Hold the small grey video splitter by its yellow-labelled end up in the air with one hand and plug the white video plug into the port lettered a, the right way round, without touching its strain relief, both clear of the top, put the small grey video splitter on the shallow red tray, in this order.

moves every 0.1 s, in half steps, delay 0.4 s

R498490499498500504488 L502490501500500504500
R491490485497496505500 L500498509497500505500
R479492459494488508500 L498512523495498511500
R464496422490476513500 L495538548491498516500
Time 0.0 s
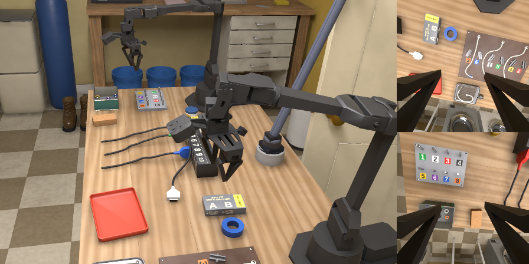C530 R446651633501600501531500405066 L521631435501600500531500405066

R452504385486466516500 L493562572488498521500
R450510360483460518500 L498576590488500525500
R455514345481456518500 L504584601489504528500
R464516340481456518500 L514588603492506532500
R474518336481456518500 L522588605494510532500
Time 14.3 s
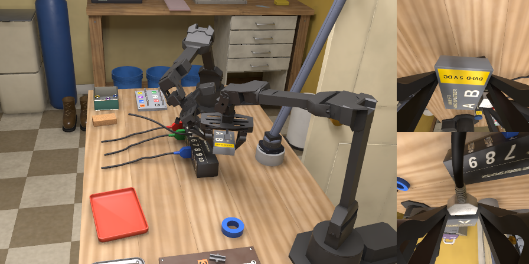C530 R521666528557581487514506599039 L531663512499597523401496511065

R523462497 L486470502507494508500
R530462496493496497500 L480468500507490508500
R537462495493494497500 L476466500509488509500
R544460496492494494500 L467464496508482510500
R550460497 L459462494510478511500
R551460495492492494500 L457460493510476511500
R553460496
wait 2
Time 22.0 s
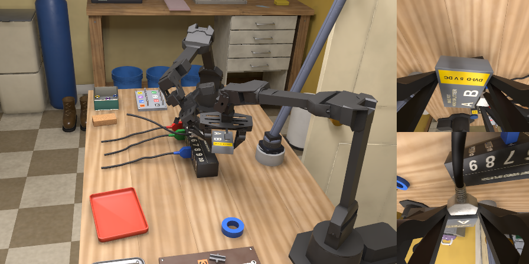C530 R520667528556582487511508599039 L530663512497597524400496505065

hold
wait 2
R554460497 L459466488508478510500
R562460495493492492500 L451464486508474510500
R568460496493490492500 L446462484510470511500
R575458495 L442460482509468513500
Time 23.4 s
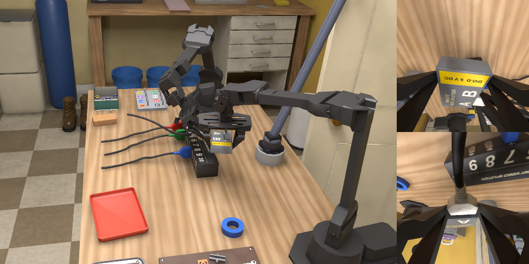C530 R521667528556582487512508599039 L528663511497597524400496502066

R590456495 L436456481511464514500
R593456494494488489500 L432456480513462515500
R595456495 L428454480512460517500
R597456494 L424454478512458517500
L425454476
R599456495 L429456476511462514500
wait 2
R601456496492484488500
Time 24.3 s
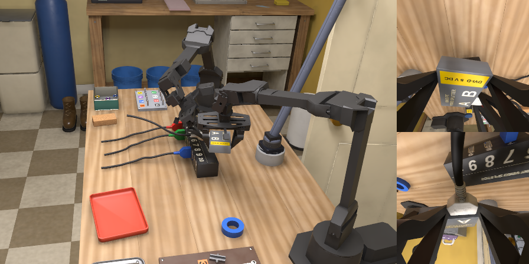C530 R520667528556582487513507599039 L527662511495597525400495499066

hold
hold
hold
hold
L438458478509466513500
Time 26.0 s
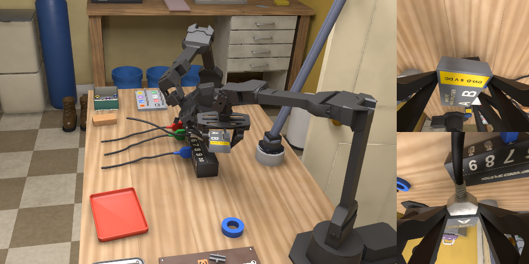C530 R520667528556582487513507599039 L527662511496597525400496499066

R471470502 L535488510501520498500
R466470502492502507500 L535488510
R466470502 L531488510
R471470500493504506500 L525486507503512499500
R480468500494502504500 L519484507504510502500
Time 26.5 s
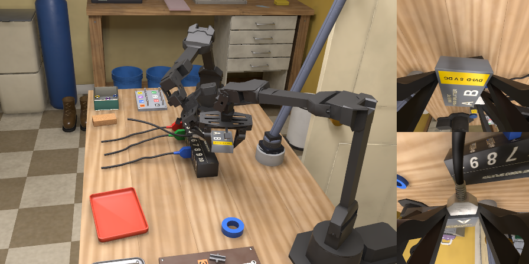C530 R522667528556582487510509599039 L529662512498597524400496505065

R489468499 L512482503504506502500
R498468499493500501500 L505482503504502502500
R498468499
L504480502
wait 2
R509468500493498501500 L498480499505500504500
R518466499494496499500 L494478499504496506500
R529466500494494499500 L488476497504494506500
R538466500495492497500 L485474495506492507500
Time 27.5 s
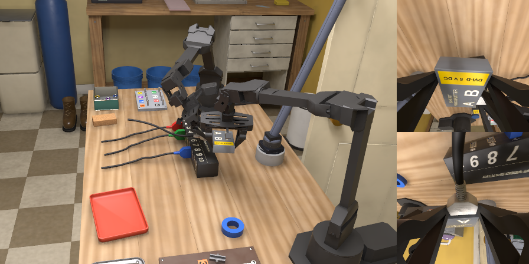C530 R523667528556582488508509599039 L530662512499597524400497507065

R539466501
R538466500
R522468499493494501500 L495476497504498506500
R507468499492496503500 L504480502503504503500
R503468499 L506480501
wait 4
R501468498491498500515
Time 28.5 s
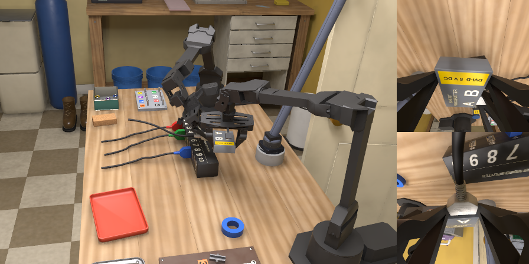C530 R523667528556582489508508599039 L531662512499597524400497507065

hold
hold
R501468498493498501500
L503480503505502504500
hold
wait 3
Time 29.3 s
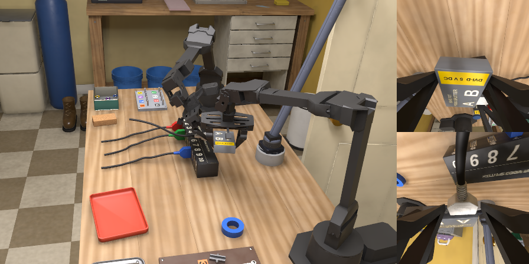C530 R523667528556582489507509599054 L531663512499597523400497508065

R493456497496500500500 L500480504505498504500
R483438499496502498500 L497480507507496503500
R464408501
R444386507496506500500 L495480506
R426374512494510499500 L484480501505496503500
R410376518493514501500 L470482497
R400380522490518502500 L448480494506492501500
R394388528490522502500 L428480489509488500500
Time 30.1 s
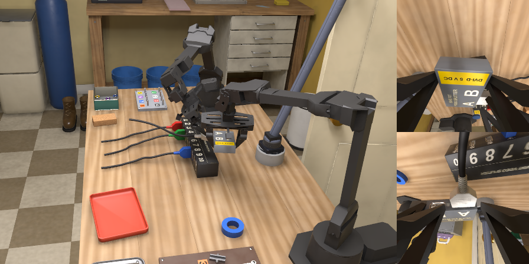C530 R521662528556582489507508599054 L531663512499597524400497507065

R402402532490522502500 L406478479509484500500
R412416532492520503500 L391478469511482501500
R432432528492516503500 L382478461513480501500
R450444523494512504500 L379480453513480501500
R469460514 L379482447512480503500
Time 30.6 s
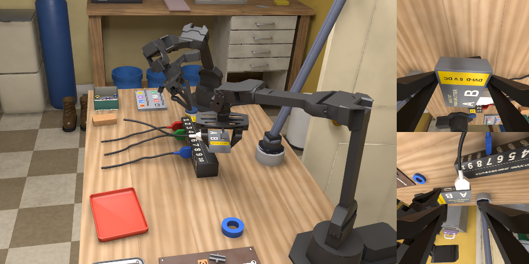C530 R505641531554582482516511598054 L526662511499597525400498504065

L383484439512480503500
L386486432512480503500
L389490427514482504500
L390494423513482506500
L393498422512482508500
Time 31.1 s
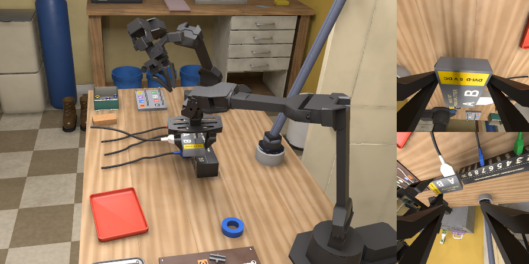C530 R492630536550583474527514595054 L505661503497596529400499492065

L398508420512482508500
L406518417512482508500
L413530416511484509500
L421540417509484509500
L435546426507486508500
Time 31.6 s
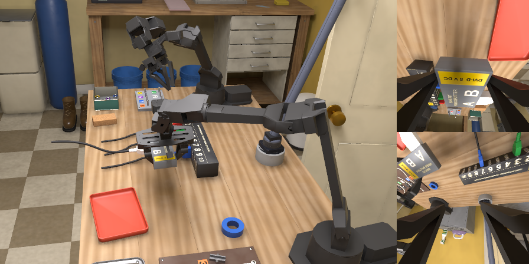C530 R491629536550583473527514595054 L485663489493594534402500480065

L451548435506486505500
L464538450506488505500
L471524462
L482510476
hold
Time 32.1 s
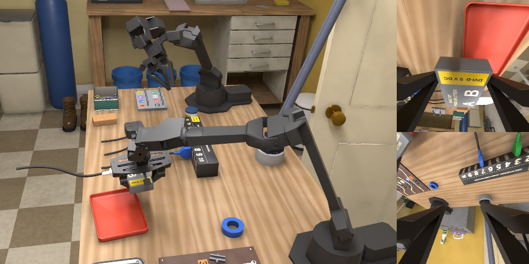C530 R491629536550583473527514595054 L471673473488592537405500470065

hold
hold
hold
hold
hold
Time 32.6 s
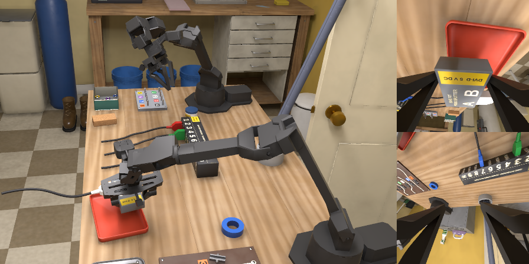C530 R491629536550583473527514595054 L467681465486591538406500465065

hold
L488484503501500507500
L480486504500502509500
L478498505498504510500
L476508504498506510500
L476516504496506509500
L479522503497506507500
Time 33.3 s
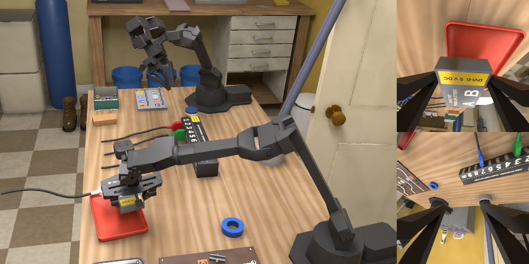C530 R491629536550583473527514595054 L466681465486591538406500465065

L484524506
L490524507500504504500
L492518507
L497516507
L497510507
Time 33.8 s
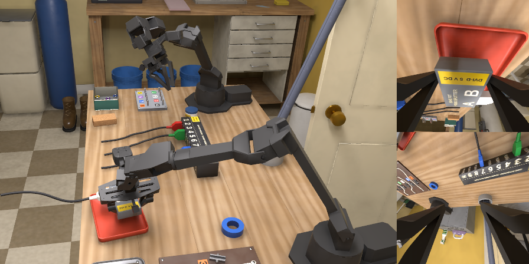C530 R491629536550583473527515595054 L464687465486592536405498468065

L497502507
L495496506
hold
hold
hold
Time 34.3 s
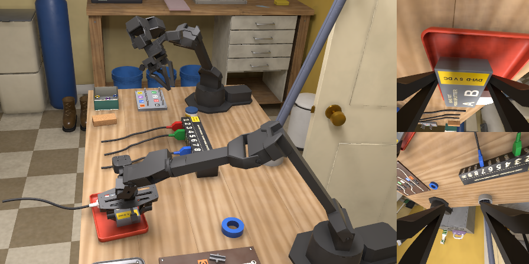C530 R491629536550583473527515595054 L464693465486592535405497470065

L497490507502498501500
L497490507502498501510
hold
hold
L496488505
hold
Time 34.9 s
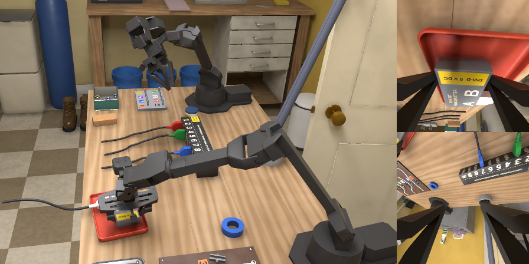C530 R491629536550583473527515595054 L464694465486592536405497470065

hold
hold
hold
L491462505501502512500
L485442504500504520500
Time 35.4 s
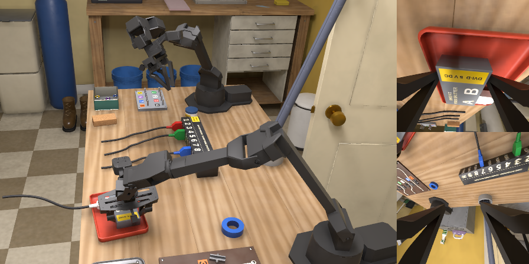C530 R491629536550583473527515595054 L464694465486592536405497469066

L485436504499504522500
hold
L484424506
L484422506502500514500
L484416506
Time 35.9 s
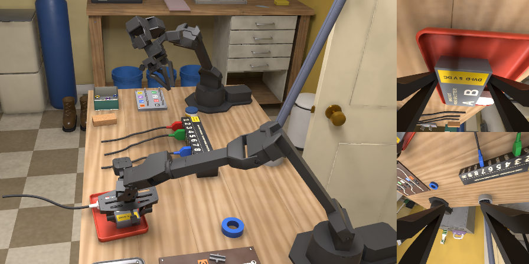C530 R491629536550583473527515595054 L464695465485592535405496470066

L484410506
L486406507502500514500
L488402508
L490400507
L492400507
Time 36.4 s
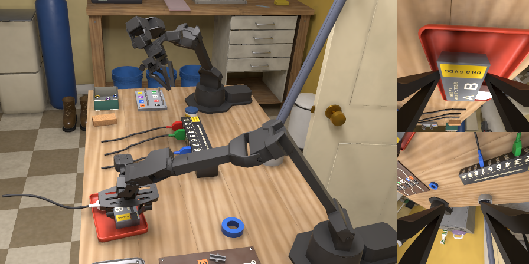C530 R491629536550583473527515595054 L463692465483592535405494471066

L490410507
hold
hold
L489436504
hold
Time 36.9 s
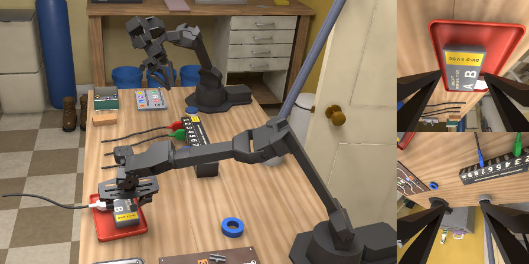C530 R491629536550583473527515595054 L463685466483592535405493471066

hold
L490416498502500514500
L489394491
L494366480502498514500
L501352470
L505354469
L508370473
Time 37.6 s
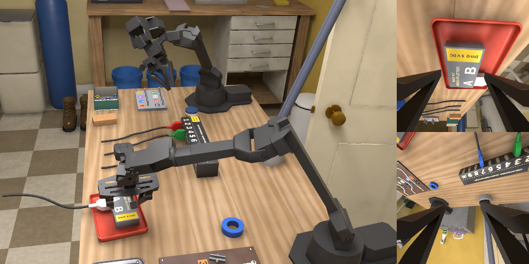C530 R491629536550583473527515595054 L463684466483592535405493471066

L504394482
hold
hold
hold
hold
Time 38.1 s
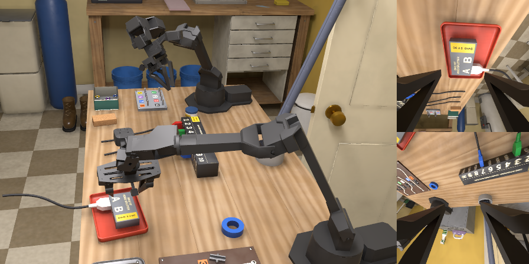C530 R491629536550583473527515595054 L465669462482592536405493471066

hold
hold
hold
hold
hold
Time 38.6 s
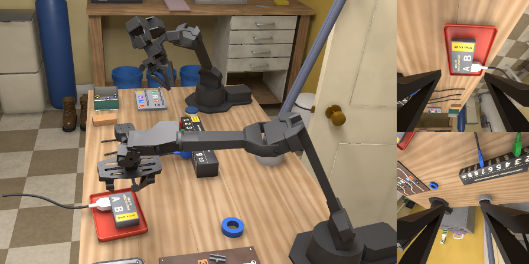C530 R491629536550583473527515595054 L465666461482592536405493471066

hold
hold
hold
hold
hold
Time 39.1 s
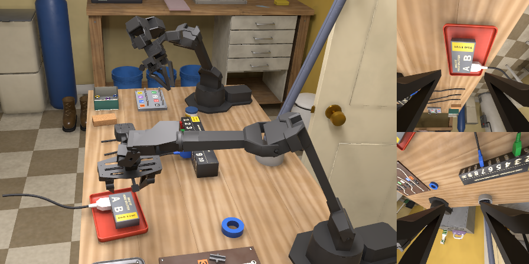C530 R491629536550583473527515595054 L465666461482592536405493471066

done
